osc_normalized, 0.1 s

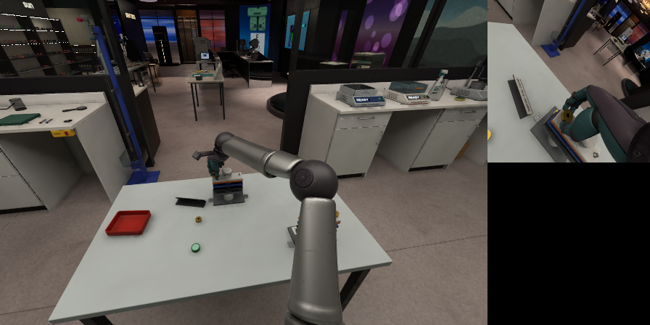R 736 72 152, -1 0 -100, 98 22 -1, 23, tips 15 29 124, 24 66 126, 7 66 125, -9 41 57, -22 40 52. Base. Camera 29 130 672, 81 -22 -54, -26 -97 0

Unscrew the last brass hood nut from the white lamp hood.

[0.000, 0.000, 0.000, -0.001, -0.002, -0.305, 0.43, 0.000, 0.000, 0.000, 0.000, 0.000, 0.000, 0.000, 0.000, 0.000, 0.000, 0.000, 0.000, 0.000, 0.000, 0.000, 0.000, 0.000, 0.000]
